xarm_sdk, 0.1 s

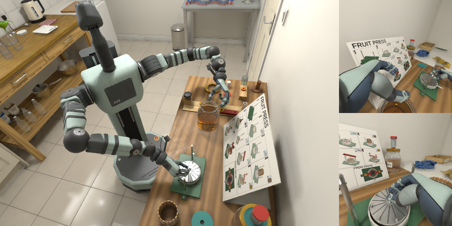R 582 84 69, 27 71 -65, 96 -23 15, 4, tips 13 29 105, 20 47 106, 5 46 105, -9 36 47. L 438 363 218, 19 -80 -57, -97 -24 1, 56, tips 13 -5 104, 20 -73 105, 6 -73 105, -8 -34 55. Base. Camera 920 -127 894, -61 29 -74, 53 84 -10
right.set_servo_cartesian([581.6, 83.9, 69.1, 167.0, -48.3, 86.5])
right.set_gripper_position(47)
right.move_thumb(12.7, 29.5, 104.6)
right.move_index(19.9, 47.1, 106.1)
right.move_middle(5.3, 46.0, 105.4)
right.move_ring(-8.7, 35.7, 47.4)
left.set_servo_cartesian([438.4, 363.3, 217.7, 178.7, -55.2, -74.7])
left.set_gripper_position(585)
left.move_thumb(12.5, -5.1, 104.1)
left.move_index(19.8, -73.2, 105.2)
left.move_middle(5.8, -73.3, 104.8)
left.move_ring(-8.5, -33.9, 55.5)
base.move(0.0, 0.0, 0.0)

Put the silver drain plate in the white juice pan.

right.set_servo_cartesian([581.3, 84.1, 64.2, 167.0, -48.4, 86.4])
right.set_gripper_position(0)
right.move_thumb(15.8, 43.5, 100.0)
right.move_index(17.9, 37.9, 102.7)
right.move_middle(4.8, 39.3, 102.1)
right.move_ring(-8.6, 35.7, 47.4)
left.set_servo_cartesian([438.4, 363.1, 217.8, 178.7, -55.2, -74.7])
left.set_gripper_position(587)
left.move_thumb(12.6, -5.0, 104.1)
left.move_index(19.8, -73.4, 105.2)
left.move_middle(5.7, -73.5, 104.9)
left.move_ring(-8.5, -34.0, 55.6)
base.move(0.0, -0.1, 0.0)
